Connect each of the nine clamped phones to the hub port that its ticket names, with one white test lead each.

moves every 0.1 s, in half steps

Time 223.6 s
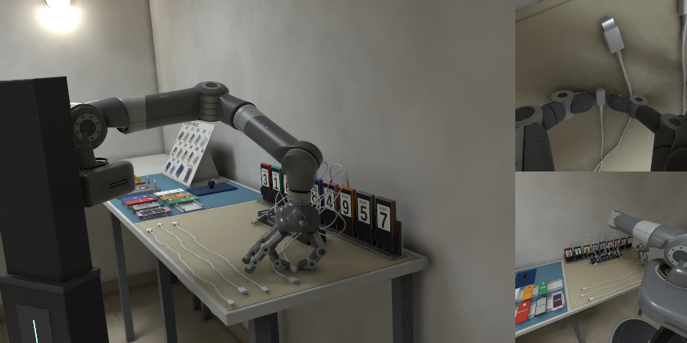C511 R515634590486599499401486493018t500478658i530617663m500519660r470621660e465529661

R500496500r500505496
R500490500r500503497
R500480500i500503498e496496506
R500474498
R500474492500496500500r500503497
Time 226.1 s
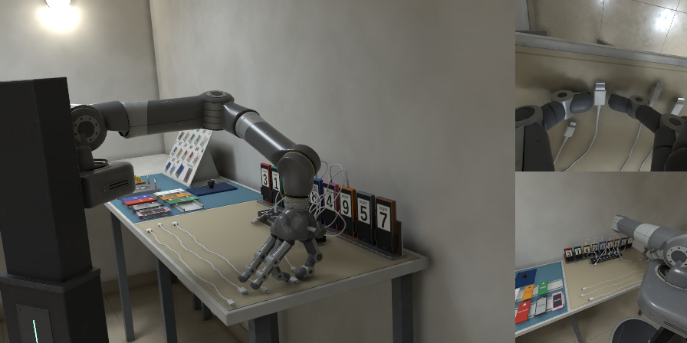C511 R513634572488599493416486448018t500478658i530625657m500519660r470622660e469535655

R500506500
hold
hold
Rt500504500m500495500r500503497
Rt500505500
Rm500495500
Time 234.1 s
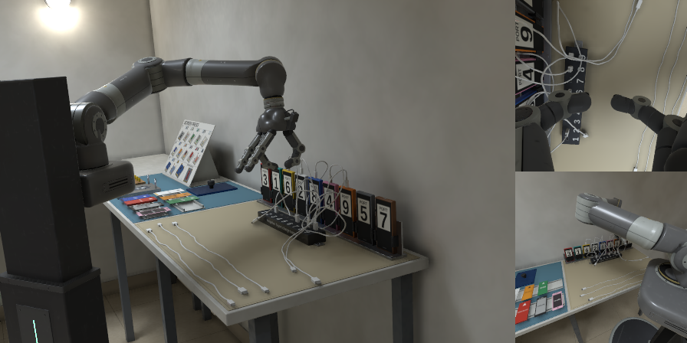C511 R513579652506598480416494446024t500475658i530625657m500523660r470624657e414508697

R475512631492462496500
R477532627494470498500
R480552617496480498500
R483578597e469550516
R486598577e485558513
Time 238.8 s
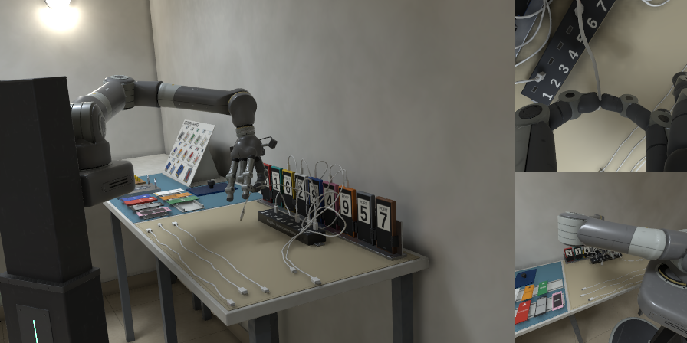C511 R490603679508598481450487415000t500486659i530602673m500508661r470596675e388519705

R438516469499474514500i500500499e466500500
R440526469499476514500i500499500e472506501
R448538469499476514500i500498501e482510501
R469552474501480512500i500495502e500522504
R491564476502486508500
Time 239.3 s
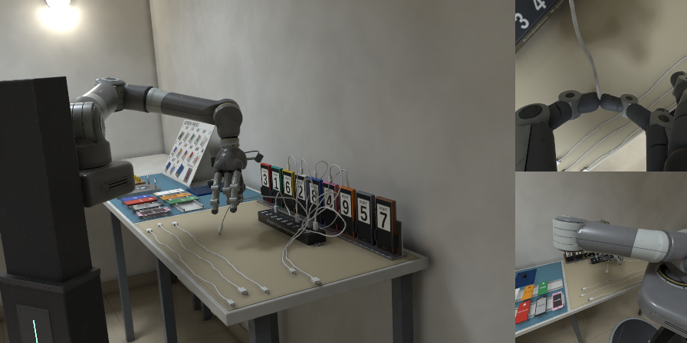C511 R476611671501598483473484405000t500486659i530599675m500508661r470595676e382521705

R513568479500492506500
R527564485i500498501
R531556490500500500500
R531546490
R528534492
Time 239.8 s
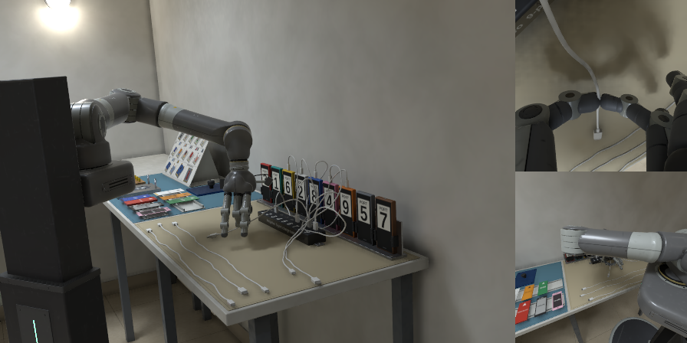C511 R482628667499598482477483404000t500486659i530595676m500508661r470595676e392531706

R524528493
R518522497e516522499
R514514497
R508506498
hold
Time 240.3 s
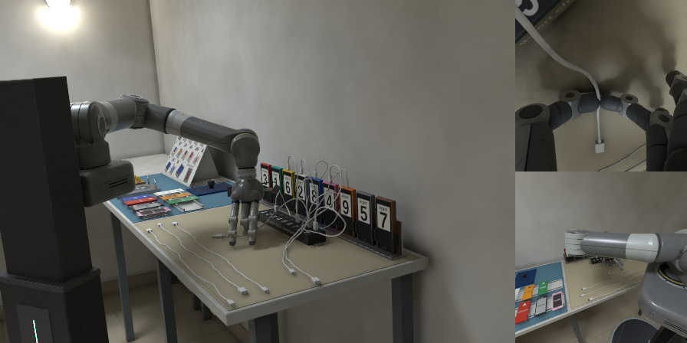C511 R486633665499598482476483404000t500486659i530595676m500508661r470595676e397535705

hold
hold
R500500500t500506496i500503499m500491494r500503499
Rt500498498i500514492m500501498r500514492
Rt500489499i500520489m500513499r500517491
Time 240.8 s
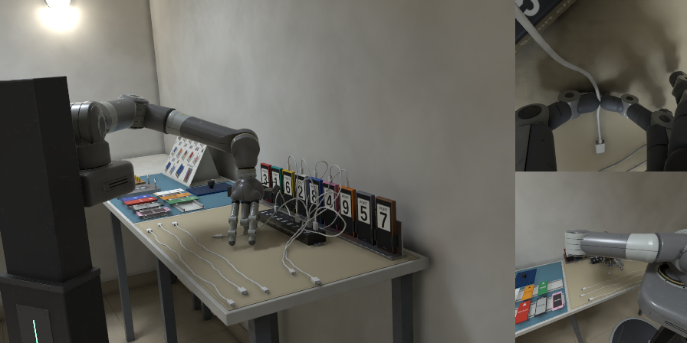C511 R486633665499598483476483404001t500485658i530602673m500509660r470602673e397535705

Rt500486499i500525483m500517500r500521487
Rt500487501i500516489m500517501r500518487
Rt500493500i500506495m500509500
Ri500505496m500503500
Rr500505496
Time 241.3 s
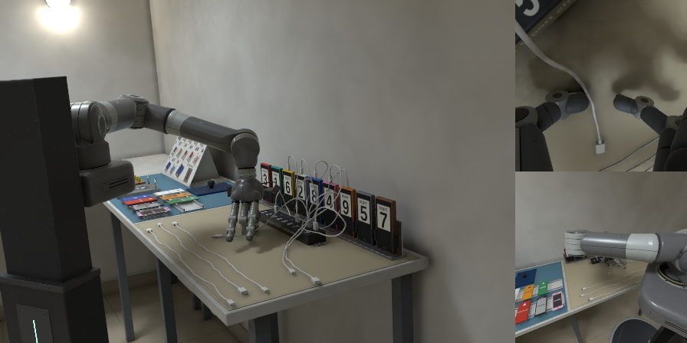C511 R486633665499598483476483404030t500472658i530622659m500526660r470620661e397535705

hold
Ri500502498
hold
hold
R500494500
R500482500
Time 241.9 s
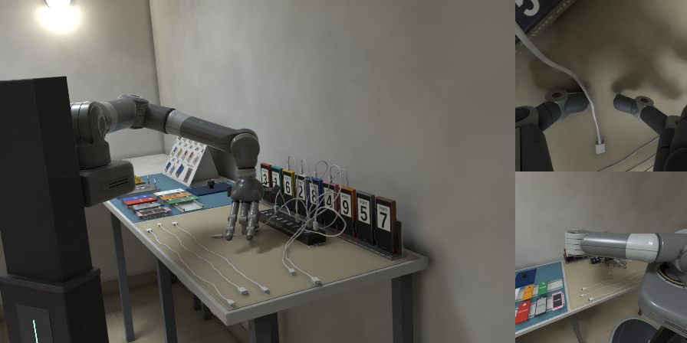C511 R486633665499598483476483404031t500472658i530623659m500526660r470625657e397535705

R498466498
R494450496
R487436489
R479426483e478460499
R481440483e480472499
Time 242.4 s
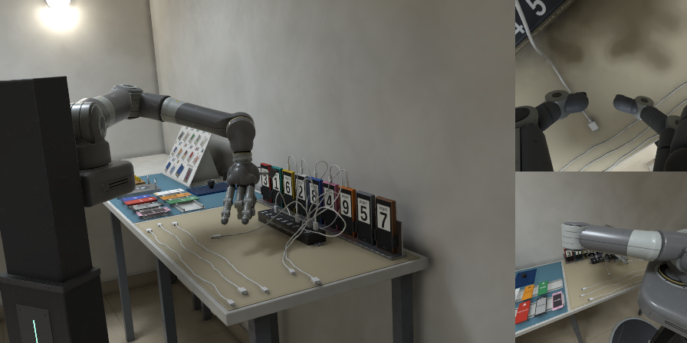C511 R484620664499599483476483404031t500472658i530623659m500526660r470625657e393526705

R490474491
R500496498
hold
hold
R500484496t500505500i500502498m500495500
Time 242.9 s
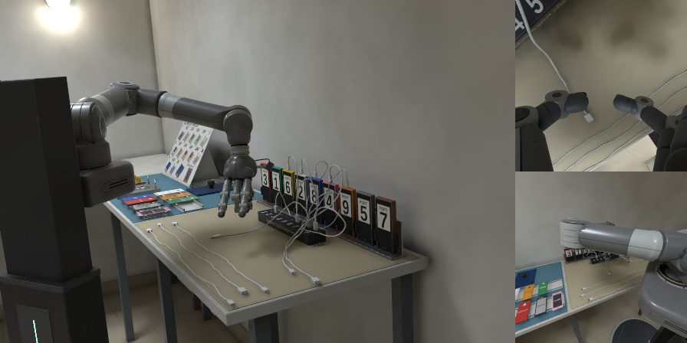C511 R483614662499598483476483404031t500472658i530623659m500526660r470625657e392524705

R503466490500500498500
R511454475501498488500m500495500
R518452459499498478500t500503500m500495500
R533460450502498466500t500503500e470522504
R549472447502498456500t500503500e468540506
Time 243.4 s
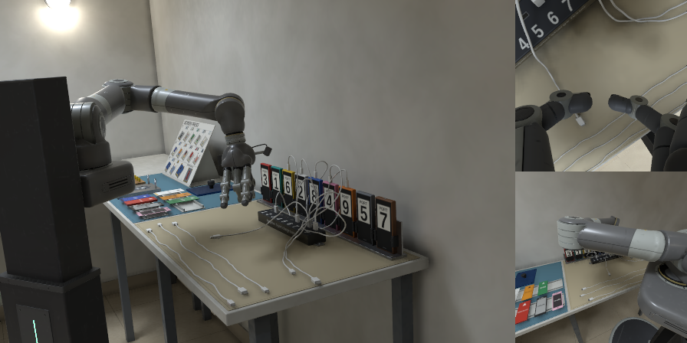C511 R487604654515598484475488404018t500477658i530622660m500519660r470625657e388523705

R567484443505504450500t500500499m500498499e486550505
R579490438505512452500t500503498i500500499m500492497r500497503e514556503
R578498424504522458500t500501499i500503497m500498499r500499500
R565508411502532464500t500504498i500501499m500494497r500497503
R541514408499542474500t500501501i500505496m500504502r500502498
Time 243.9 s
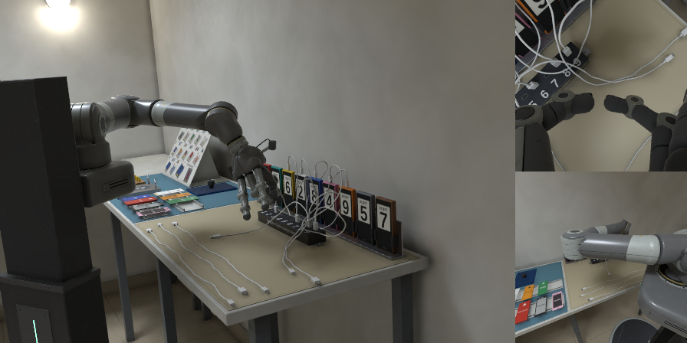C511 R507601635549585481459503409011t500480657i530620661m500514658r470623659e393536706

R519518411497548486500e536544494
R504520418492548494500r500501499
R494524426490548499500i500504496r500503497
R491524435488548503500i500503497r500503497
R497526442486548507500e543536488
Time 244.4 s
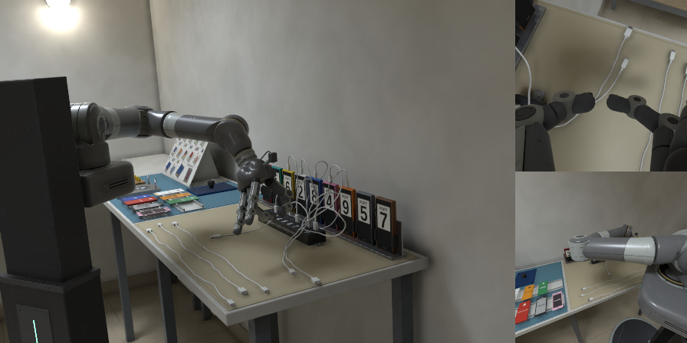C511 R507607612538580454423500436014t500480658i530622659m500517660r470623659e403544704

R507530450483548509500i500504496r500503497
R514534455481544509500
R518542457484536507500
R518552461488528505500
R513550475494516504500
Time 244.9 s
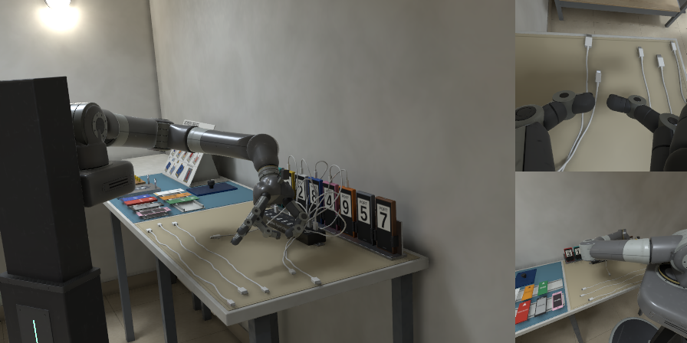C511 R510616600513574435406487467014t500480658i530622659m500517660r470622659e419555697

R507540488
R500522496
hold
R500500500
hold
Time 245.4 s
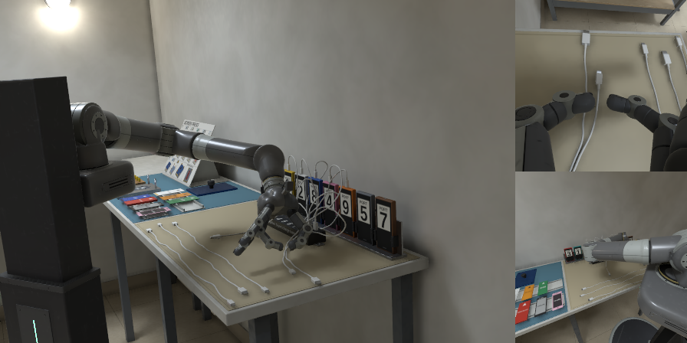C511 R511623598509574433405486471014t500480658i530622659m500517660r470622659e421558695

R500500498
R502506492
R503514482
R506530470500498500500
R506542462e517532483
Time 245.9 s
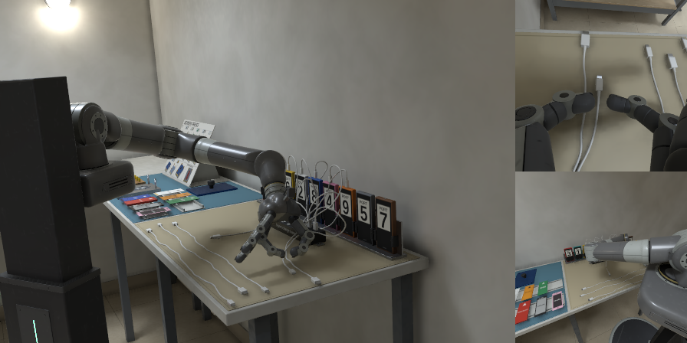C511 R512628593509574433405486471014t500480658i530622659m500517660r470622659e424560694

R506538468500498500500
R503526482
R500516494
R500512498
R502508500
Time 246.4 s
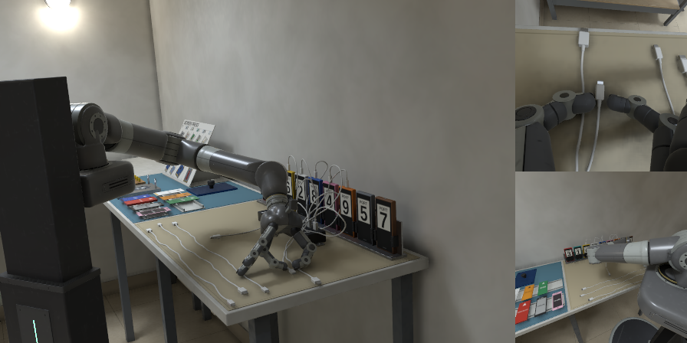C511 R513633589510574433406486470013t500481657i530622659m500517660r470622659e426565691

R500506500
Rt500499501
Rr500504496
Rr500505495
Rt500498502
Rt500503501i500503498m500496500r500503497
Rt500504501m500495500r500502498
Rm500495500
Rt500504501m500495500
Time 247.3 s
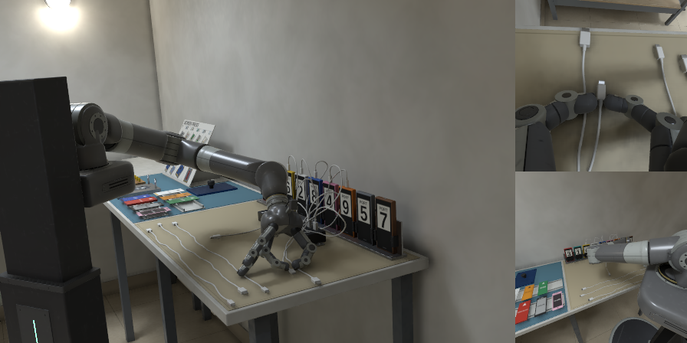C511 R513634589511574433406487470007t500483658i530624657m500513660r470623659e426565691

Rt500504500m500495500
Rt500499500m500499499
Rt500504497i500497503m500491495r500500499
Rt500509495i500493506m500484490r500497503
Rt500512494i500493506m500480488r500493505
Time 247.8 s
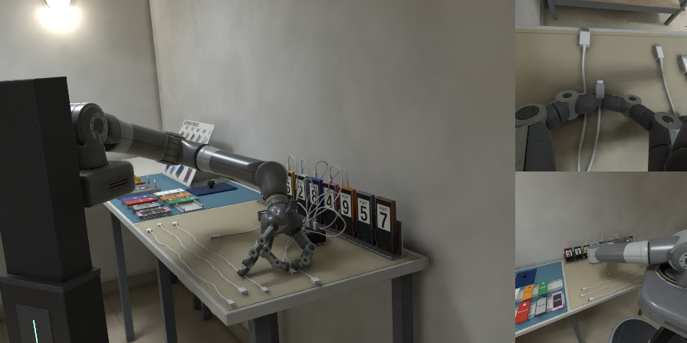C511 R513633589510574433406486470005t500484658i530622659m500512660r470621660e426565691

R498500500i500492506r500491507
R498494498t500512493i500492506
R500484498t500513492i500492506r500492506
R500474500t500514492i500492505m500481488r500492505
R500466500t500511494i500492505m500485492r500492505
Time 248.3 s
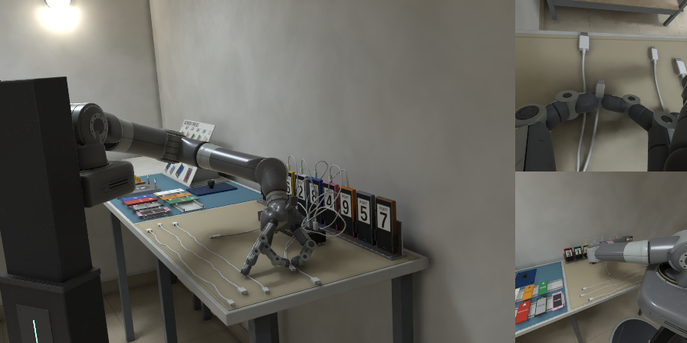C511 R513630589510574433406486470004t500483659i530610668m500511660r470610668e426563692

R500464500t500507496i500492505m500490495r500492505
R500476500i500492505r500492505
Ri500492504r500493504
Ri500495502r500496502
R500500500
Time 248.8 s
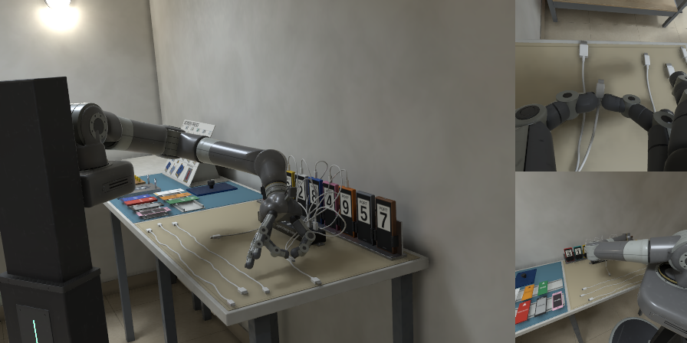C511 R513625589510574433406486470004t500483659i530598675m500511661r470600675e426560692

R500496500i500496501r500498500
R500480500
R502460502r500497501
R510436507506504496500r500497501e510462505
R517416511512510493500
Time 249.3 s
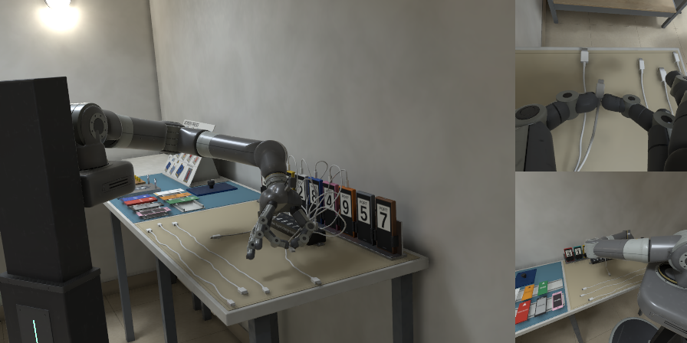C511 R514617590510575434405487471004t500483659i530594676m500511661r470596675e427555693

R521412513523518489500
R525414515531524486500m500490494
R527422515535526484500
R529426518537528482500t500509495m500488493
R531430520537528482500t500510494m500486492e534400466
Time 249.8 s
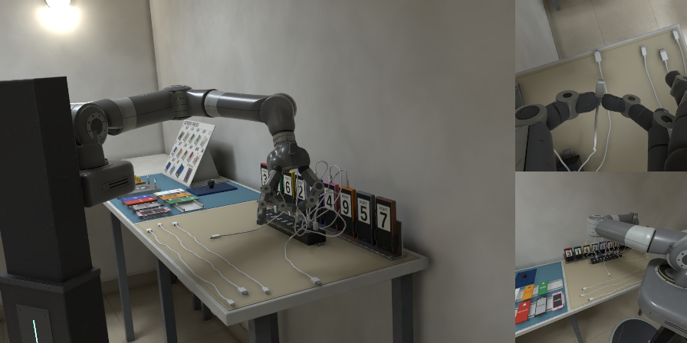C511 R520596594510588453401505489004t500483659i530594676m500511661r470595676e438526689

R533432520535526484500t500511493m500484490
R535434522535526484500t500512493m500482489
R535434522535528482500t500514492m500481488
R537438524535528482500t500514491m500480487
R541440528537526482500
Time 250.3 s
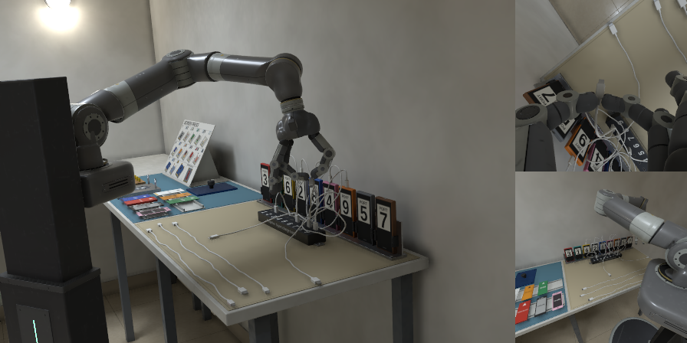C511 R530576602518597483405522523004t500484659i530594676m500511660r470595676e443502678

R541444528537526482500
R542446530537526482500e504442460
R544448532535526482500
R546452535535526482500
R550458537537526482500
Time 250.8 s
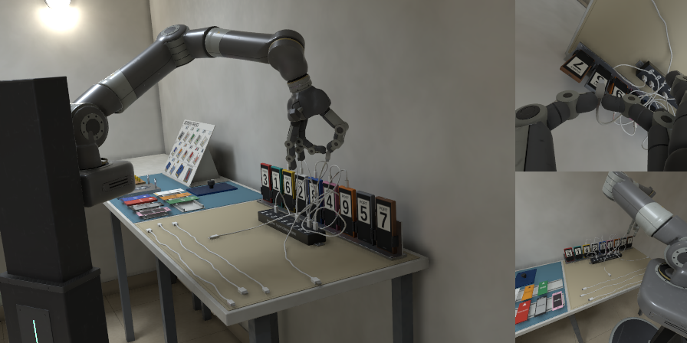C511 R543561611534594509419524554004t500484659i530594676m500511660r470595676e444486667

R552466537537526482500
R556478541535528482500
R556492543535528482500
R554512543537526482500e508502492
R552536539537526480500
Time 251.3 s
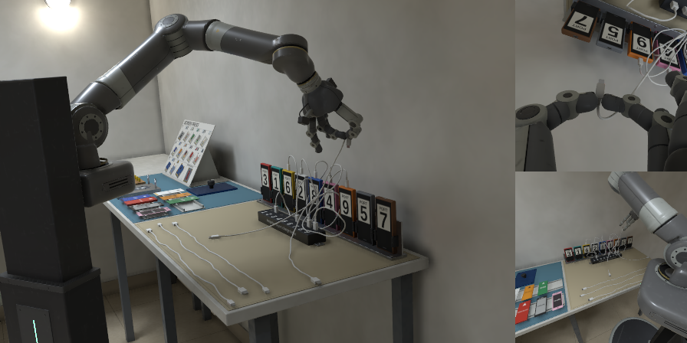C511 R557556621552582526438514577004t500484659i530594676m500511660r470595676e445481661

R546570535533526482500
R535594528529522484500
R521602517519514489500e532550508
R510596507e529556512
R504578504500502498500
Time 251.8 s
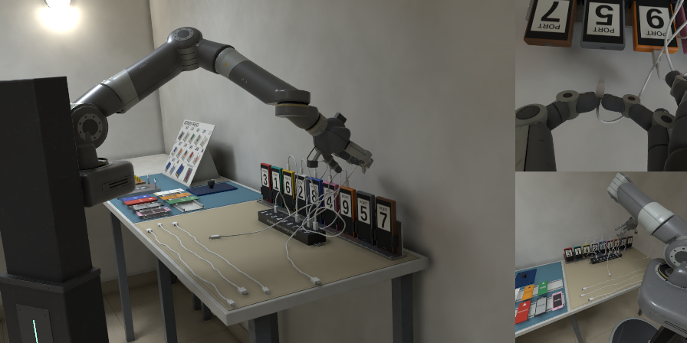C511 R568579629567566534455500589004t500483659i530594676m500511660r470595676e452491662

R502556502t500513492m500482489r500499501
R498536500t500512492i500500501m500483490
R498520498t500509495i500498501m500488494r500498501
R500510500t500508495i500499501m500489494
Rr500499500
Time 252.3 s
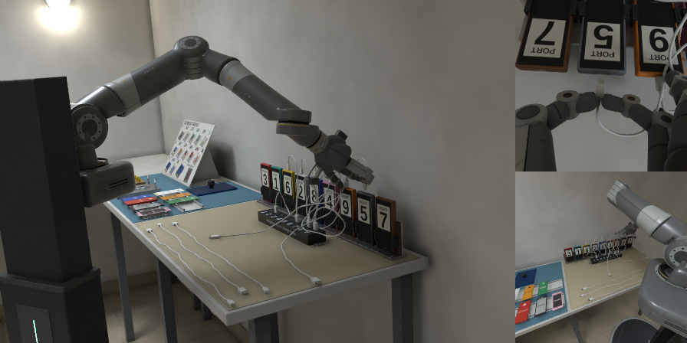C511 R568588629568566533456500590004t500483660i530594677m500510661r470593677e455496662

Rr500501500
R498500500
hold
R500502502496500498500
R502506502494500498500
R500508502496500498500
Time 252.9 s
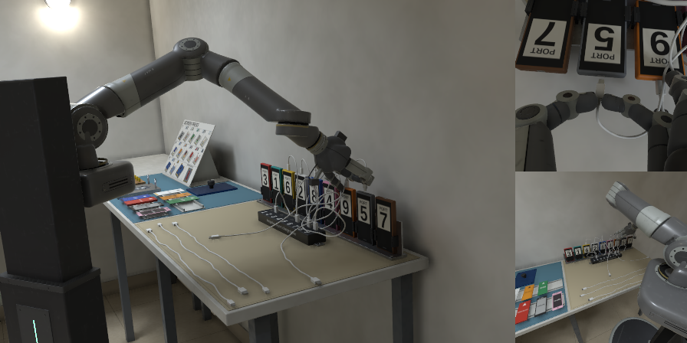C511 R568589629568566532455503589004t500483660i530594677m500511661r470594677e454497664

R500508502
R500508500
R500506500t500509494i500501500m500488493
Rt500510494m500486492
Rt500512493m500484491
Rt500513492m500482489r500499500
Rt500514491m500481488
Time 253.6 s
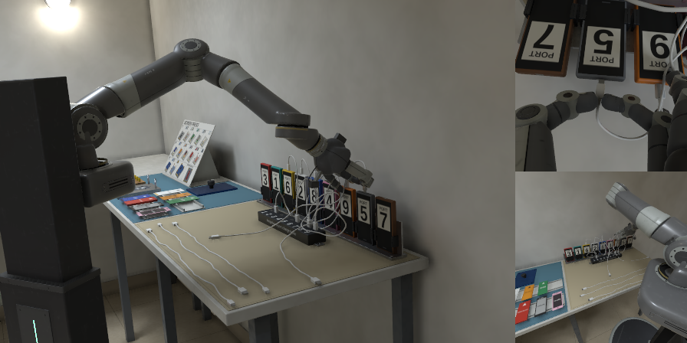C511 R568590630568566532455503589004t500484660i530595676m500511661r470595676e454498664

Rm500480487
R500498500
R500494500
R500490500
R500490500498500500500
